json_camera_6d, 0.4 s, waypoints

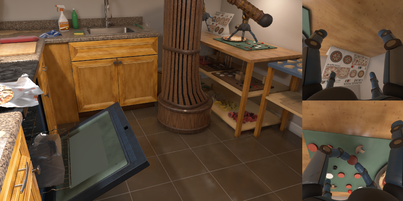R 936 -612 2448, 0 90 43, 35 -40 85, 28, tips 0 -25 162, 137 0 165, 0 23 163, -137 0 165. L 667 -925 2900, 36 53 77, -91 38 16, 195, tips 0 110 179, 110 0 179, 0 -110 179, -110 0 179. Base. Camera 1353, 0 -90 -43
{"right": {"position": [0.936, -0.612, 2.448], "rotation": [-0.937, -0.155, 0.314, 0.350, -0.404, 0.845], "gripper": 0.028, "thumb": [0.000, -0.025, 0.162], "index": [0.137, 0.000, 0.165], "middle": [0.000, 0.023, 0.163], "ring": [-0.137, 0.000, 0.165]}, "left": {"position": [0.667, -0.925, 2.900], "rotation": [0.212, 0.756, -0.619, -0.910, 0.383, 0.156], "gripper": 0.195, "thumb": [0.000, 0.110, 0.179], "index": [0.110, 0.000, 0.179], "middle": [0.000, -0.110, 0.179], "ring": [-0.110, 0.000, 0.179]}, "base": [0.000, 0.000, 0.000]}

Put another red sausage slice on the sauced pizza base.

{"right": {"position": [0.918, -0.700, 2.567], "rotation": [-0.872, -0.213, 0.441, 0.490, -0.374, 0.787], "gripper": 0.026, "thumb": [0.000, -0.024, 0.162], "index": [0.137, 0.000, 0.164], "middle": [0.000, 0.022, 0.161], "ring": [-0.137, 0.000, 0.164]}, "left": {"position": [0.667, -0.925, 2.901], "rotation": [0.212, 0.755, -0.620, -0.910, 0.383, 0.156], "gripper": 0.195, "thumb": [0.000, 0.110, 0.179], "index": [0.110, 0.000, 0.179], "middle": [0.000, -0.110, 0.179], "ring": [-0.110, 0.000, 0.179]}, "base": [0.000, 0.000, 0.000]}
